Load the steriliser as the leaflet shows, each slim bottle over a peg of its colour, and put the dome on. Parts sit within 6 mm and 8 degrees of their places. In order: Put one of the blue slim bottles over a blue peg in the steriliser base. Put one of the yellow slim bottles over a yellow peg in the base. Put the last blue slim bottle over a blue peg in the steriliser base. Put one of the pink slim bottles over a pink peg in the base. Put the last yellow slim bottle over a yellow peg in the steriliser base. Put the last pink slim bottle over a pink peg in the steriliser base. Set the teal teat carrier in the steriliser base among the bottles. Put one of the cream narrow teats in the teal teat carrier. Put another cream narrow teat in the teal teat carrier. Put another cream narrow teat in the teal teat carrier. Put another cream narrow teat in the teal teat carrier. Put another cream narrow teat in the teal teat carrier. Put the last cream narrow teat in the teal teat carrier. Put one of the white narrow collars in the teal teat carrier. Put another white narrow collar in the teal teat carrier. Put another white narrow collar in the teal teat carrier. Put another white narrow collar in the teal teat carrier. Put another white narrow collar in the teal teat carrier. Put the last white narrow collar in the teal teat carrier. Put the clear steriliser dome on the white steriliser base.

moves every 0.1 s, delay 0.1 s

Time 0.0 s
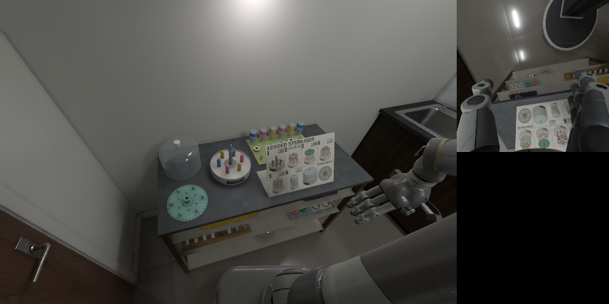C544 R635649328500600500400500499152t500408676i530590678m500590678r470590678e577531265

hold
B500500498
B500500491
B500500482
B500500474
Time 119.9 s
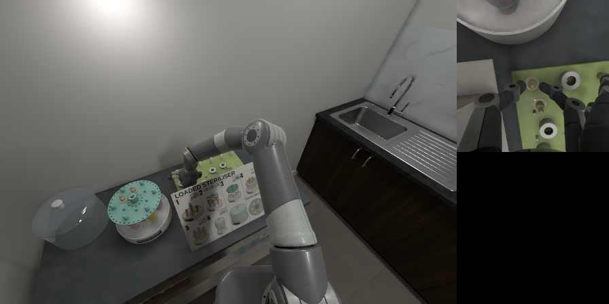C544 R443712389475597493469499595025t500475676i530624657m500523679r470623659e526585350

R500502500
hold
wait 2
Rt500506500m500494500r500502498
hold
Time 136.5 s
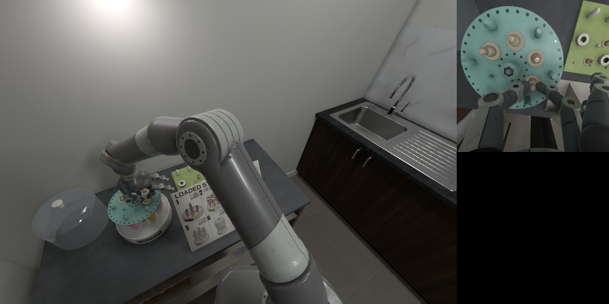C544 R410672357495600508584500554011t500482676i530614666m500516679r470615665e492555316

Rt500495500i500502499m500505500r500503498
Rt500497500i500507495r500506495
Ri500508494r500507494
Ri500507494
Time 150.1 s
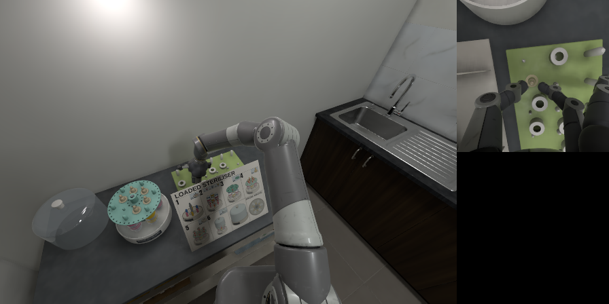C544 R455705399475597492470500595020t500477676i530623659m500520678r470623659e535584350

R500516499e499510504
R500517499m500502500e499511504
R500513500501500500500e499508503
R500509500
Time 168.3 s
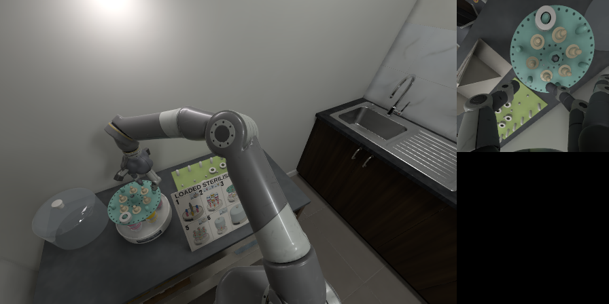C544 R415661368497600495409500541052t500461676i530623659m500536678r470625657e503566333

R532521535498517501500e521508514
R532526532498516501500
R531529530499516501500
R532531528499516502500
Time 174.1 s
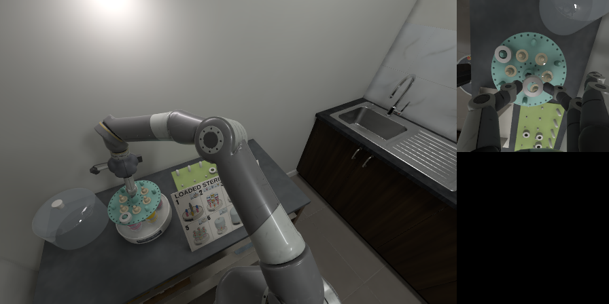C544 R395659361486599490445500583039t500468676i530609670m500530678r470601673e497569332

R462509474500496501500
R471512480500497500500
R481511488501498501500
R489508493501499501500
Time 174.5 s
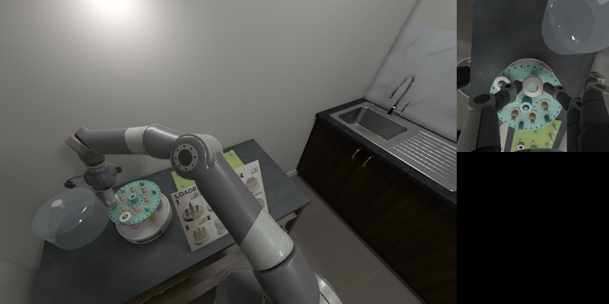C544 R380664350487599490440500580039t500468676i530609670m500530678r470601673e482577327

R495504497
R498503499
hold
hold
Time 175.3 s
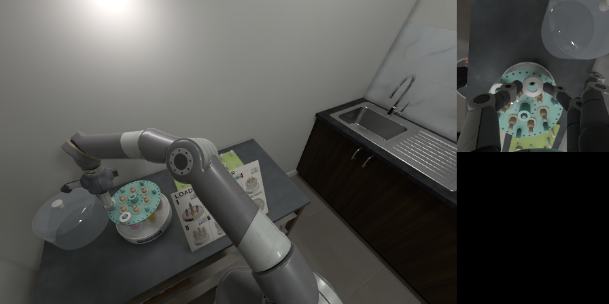C544 R377666349486599490439499579039t500468676i530609670m500530678r470601673e479579325

R502516500
R502517500
R501514500
R501510500
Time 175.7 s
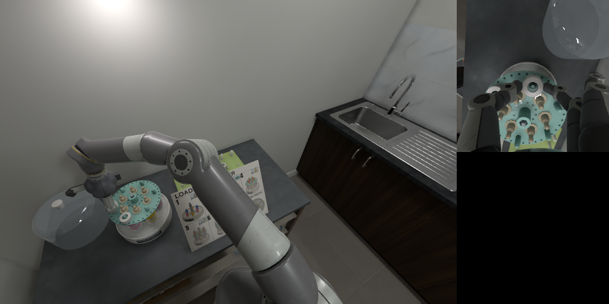C544 R378672349486599490439499579039t500468676i530609670m500530678r470601673e479581326

R500506500
R500503500
hold
hold
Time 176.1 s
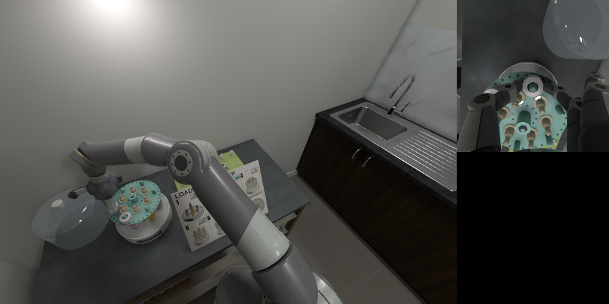C544 R378675349486599490439499579039t500468676i530609670m500530678r470601673e479582327

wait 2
Rt500502499i500501499m500496499
Rt500501500i500501500m500499500
Rt500498500m500502500
Rt500497500i500501499m500503500
Rt500496500m500504500
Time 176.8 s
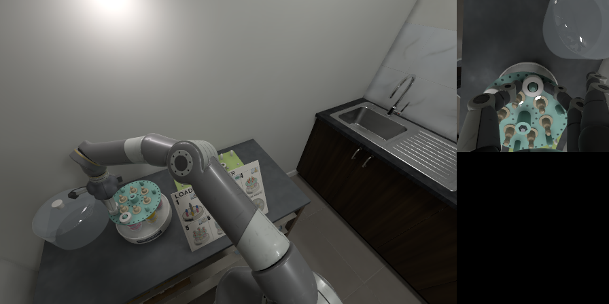C544 R378675349486599490439499579042t500467676i530608670m500531678r470601673e479582327

Rt500495500i500504497m500504500r500507496
Ri500510493m500504500r500515491
Ri500512491r500518488
Ri500511491r500515489
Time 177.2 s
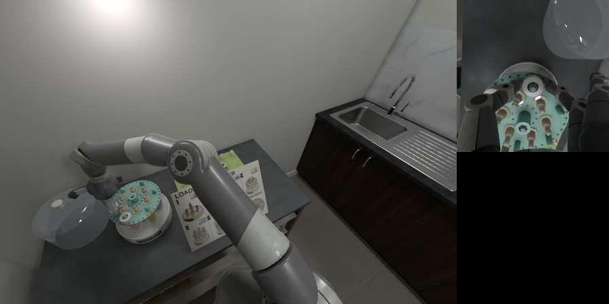C544 R378675349486599490439499579051t500462676i530615665m500536678r470611668e479582327

Rr500510492
R500496500i500505496r500506495
R501489501i500505496r500504497
R505480504500503500500
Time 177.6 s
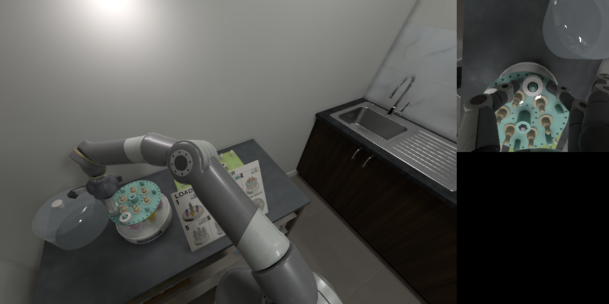C544 R378673349486599490439499579052t500461676i530622660m500537678r470623658e479582327

R511472508500506500500e513485502
R520472515500510500500
R530480524500514499500i500502498
R535489529500517499500
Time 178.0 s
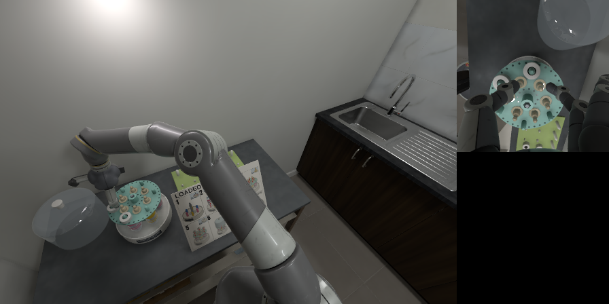C544 R385662354485599492449499586052t500461676i530623659m500537678r470625657e485575328

R536495529500518499500
R536499529500518499500
R536502529500518499500
R536505529500518499500
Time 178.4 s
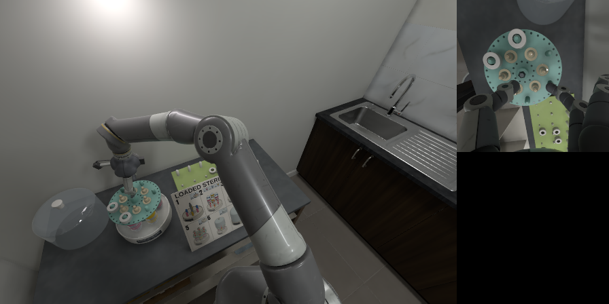C544 R401661367485599497475499597052t500461676i530623659m500537678r470625657e497567330

R536506529500518499500i500503497
R536508529500517499500e521496507
R535511529500517499500
R536516530500518499500
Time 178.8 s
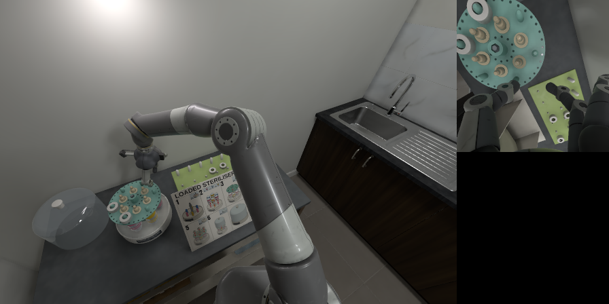C544 R417664381486599501502499600052t500461676i530623659m500537678r470625657e507563332

R536518529500518499500
R536520529500518500500
R536521529500518500500
R536521530500518499500
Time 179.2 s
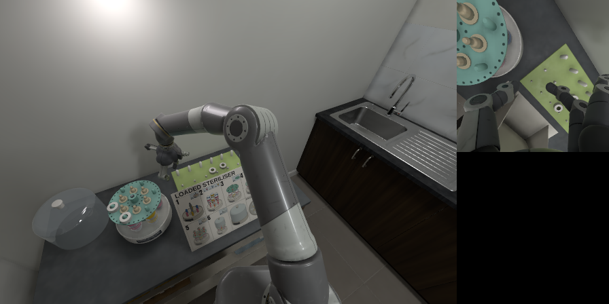C544 R433672394487599504531500595052t500461676i530622659m500537678r470625657e513564335

R535521529500517499500
R535521529500518499500e511511511
R536521530500518499500
R535521530500518500500
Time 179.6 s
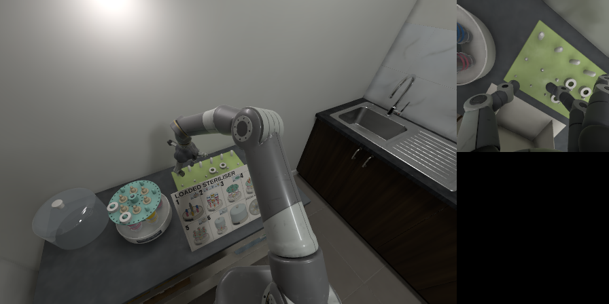C544 R449682407490599507556500583052t500461676i530622659m500537678r470625657e518568340

R535521529500518499500
R535520529500517499500
R536521529500518499500
R536521529500518500500
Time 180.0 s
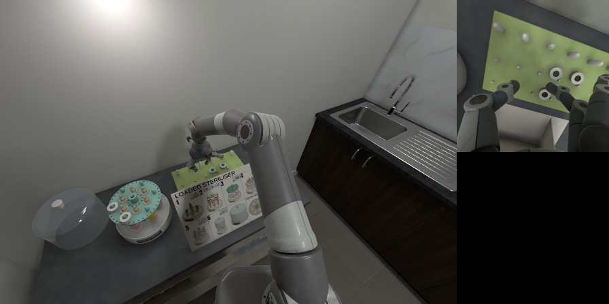C544 R466692420493599508577500564052t500461676i530622659m500537678r470625657e522575344

R536521529500518500500
R535521529500518499500
R535521529500517499500
R532519526500515500500e508527512
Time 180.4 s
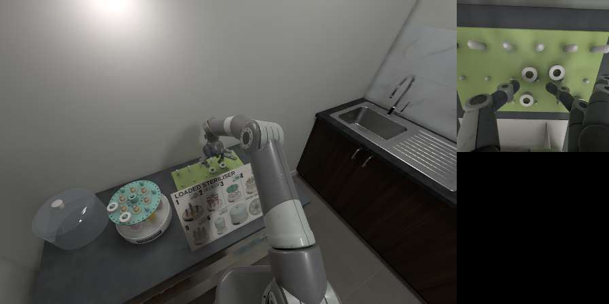C544 R481701433496600508592500540052t500461676i530622659m500537678r470625657e524584349

R526515521500513500500e508523509
R517510515500509500500
R509505508501505500500
R505503504501503499500
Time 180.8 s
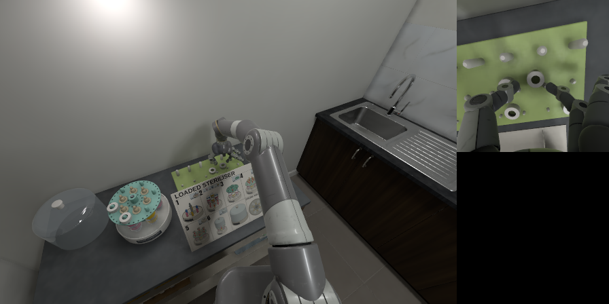C544 R491707442497600508597501524052t500461676i530622659m500537678r470625657e527595353

R503501502
R501501501500500500500
hold
hold
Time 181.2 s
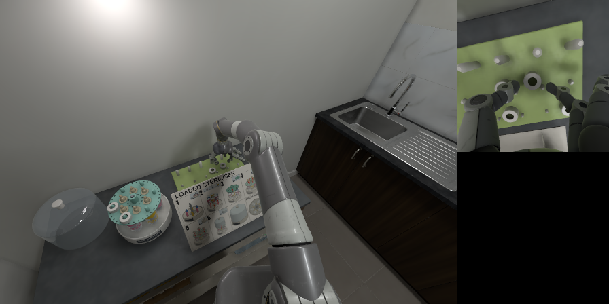C544 R493708443498600509598500522052t500461676i530622659m500537678r470625657e527596354

R500499500
hold
R500504500t500498500m500501500
R500511500
R500515500
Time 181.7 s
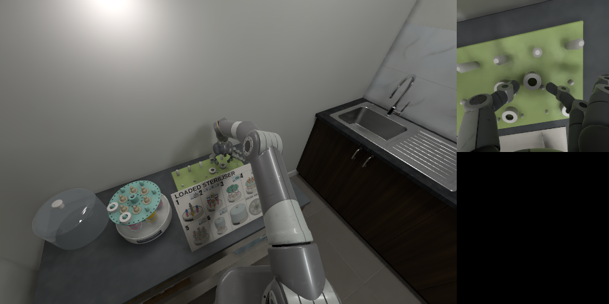C544 R493709443498600509598500522053t500461676i530622659m500537678r470625657e527597354

R500515500m500501500
R500510500
R500506500
R500503500
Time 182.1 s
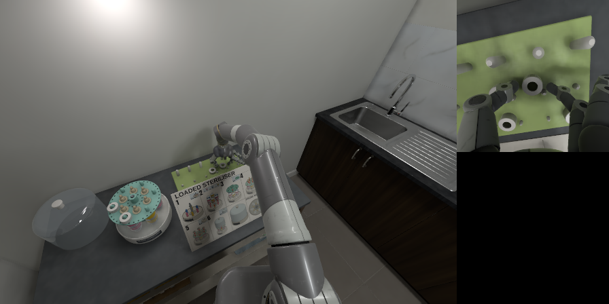C544 R493715443498600509598500522055t500460676i530622659m500538678r470625657e526601355

R500502500
hold
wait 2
Rt500508500i500502498m500492500
Rt500512500m500488500
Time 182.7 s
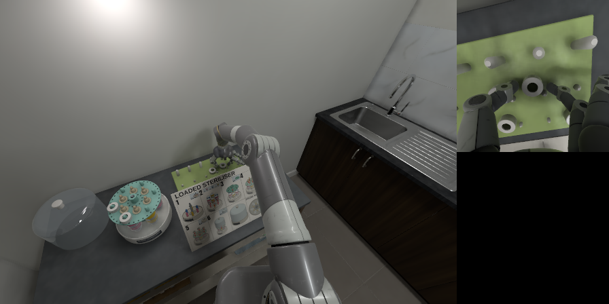C544 R493716443498600509598500522055t500460676i530622659m500538678r470625657e526602355

Rt500512500
Rt500503499i500502498m500496499r500499501
Rt500503499i500498501m500493498r500495504
Ri500495504r500492507
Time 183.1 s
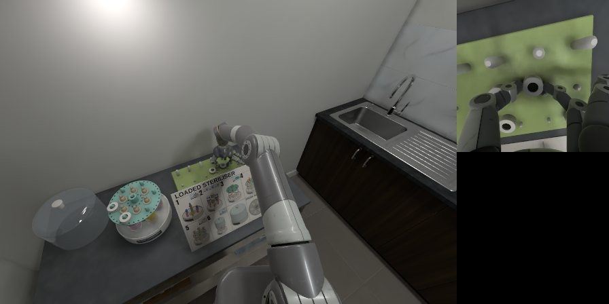C544 R493716443498600509598500522039t500468676i530621660m500530679r470625657e526601355

R500496499t500506499i500494505m500491498r500492507
R500489499i500496503m500492498r500492506
R496480497r500494505
R489471492500498500500i500498501r500495504
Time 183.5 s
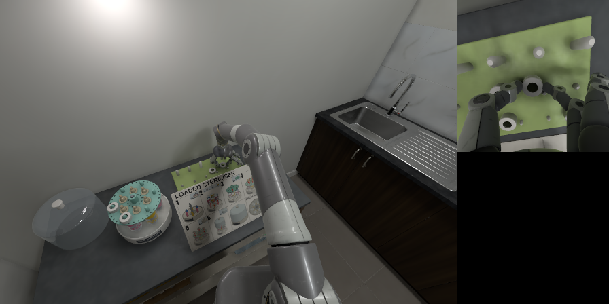C544 R493713442498600509598500522038t500468676i530613667m500529678r470616665e526600354

R479468485500496500500i500498501r500495504
R470472477500494500500i500497502r500498502
R464477472500493500500i500495503
R463478471499492500500e490476488
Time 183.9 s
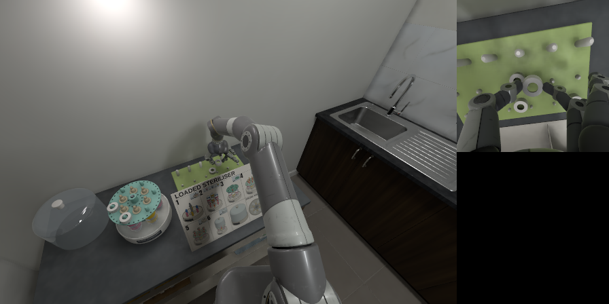C544 R484701436497600509596500528038t500468676i530610668m500529678r470610669e524587351

R464478470499492500500e490478488
R466479469500493500500i500496502e489477486
R465479467500493500500e489478485
R466478467499492500500
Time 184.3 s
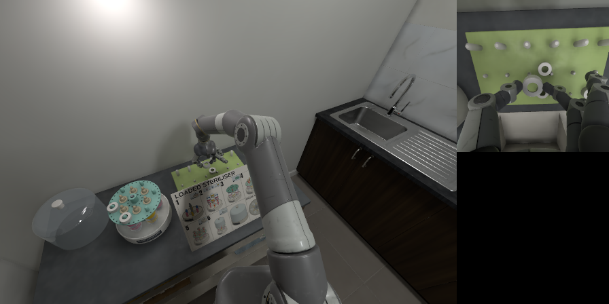C544 R467691423496600509592500539038t500468676i530606671m500529678r470609670e519575344

R468478467499492500500i500496502
R469479466499493500500
R469479464499493500500
R470478464499492500500
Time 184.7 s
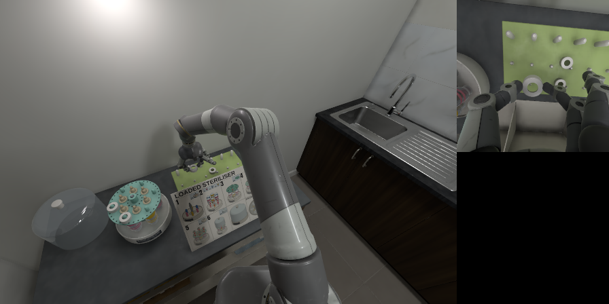C544 R452681408495600508587500549038t500468676i530601673m500529678r470609670e514566337

R471478464500492500500
R473478463500493499500
R474479462499493499500e494485485
R474479461499492500500e496486485
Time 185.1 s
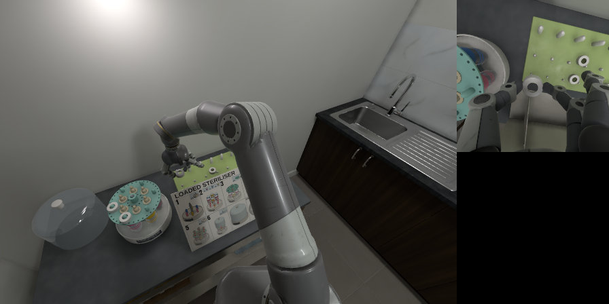C544 R439671391495600508581499559038t500468676i530601674m500529678r470609670e510557329

R475479461500492500500e495486483
R476478459499493500500
R477478459499493500500
R478479460500492500500
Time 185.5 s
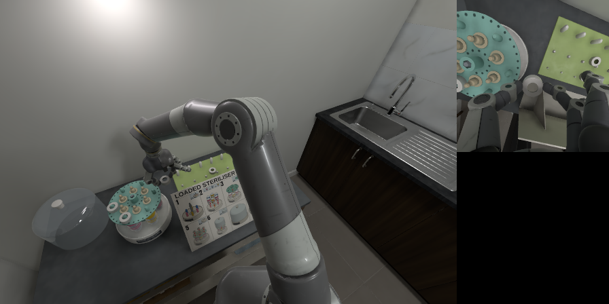C544 R428662373494600507573499568038t500468676i530600674m500529678r470609670e508551321

R479483458500492500500
R479490457499493500500
R483501463499494500500
R489513475499495500500
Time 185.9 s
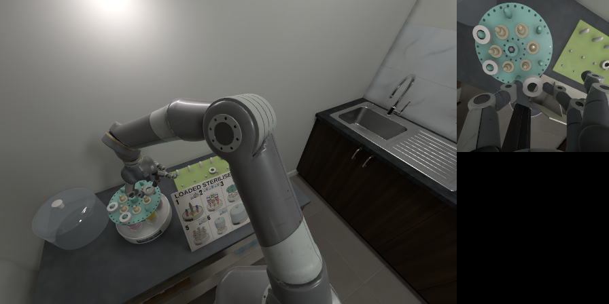C544 R418655355493600506565499576038t500468676i530600674m500529678r470609670e505546313

R494516486
R497512494500499500500
R499506497
hold
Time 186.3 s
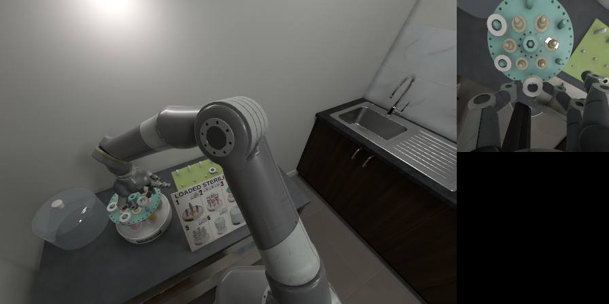C544 R415660347493600506561499579038t500468676i530600674m500529678r470609670e502547312

R501501500
hold
R500500500
hold
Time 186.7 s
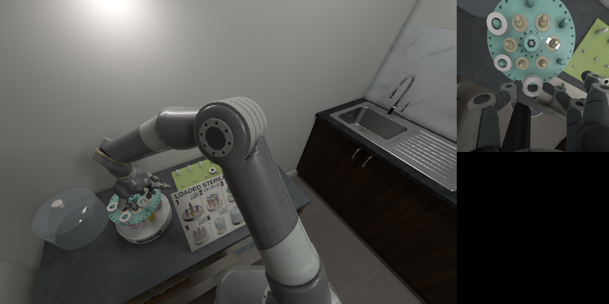C544 R415661346493600506561499579038t500468676i530600674m500529678r470609670e502547312

hold
R500508500
R500517500
R500523500e496510510
R500524500e496510510
